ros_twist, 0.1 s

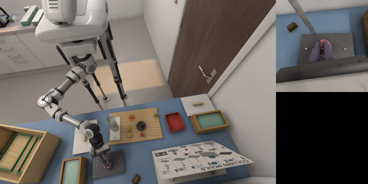R 887 83 64, 71 17 -69, 23 -97 0, 14. Base. Camera 984 314 932, -55 3 -83, 15 99 -5

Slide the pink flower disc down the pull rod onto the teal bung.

twist: {linear: {x: 0.005, y: 0.006, z: -0.001}, angular: {x: -0.03, y: -0.05, z: 0.06}}
gripper: {position: 0.032}
cmd_vel: {linear: {x: 0.000, y: 0.000}, angular: {z: 0.00}}
